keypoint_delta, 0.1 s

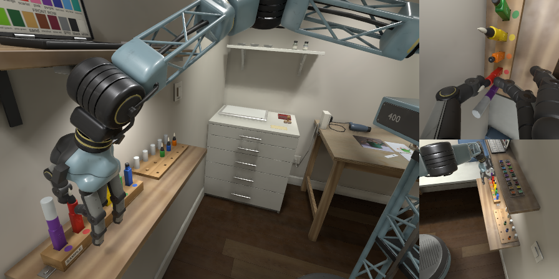R -269 327 364, -43 89 13, 86 45 -25, 16, tips 0 -21 175, 30 94 176, 0 19 177, -30 94 176. Base. Camera 443, 3 41 91, 100 -7 0

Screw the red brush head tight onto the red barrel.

R498501497514505504487492509t500519492i500500500m500470486r500500500 B500500500
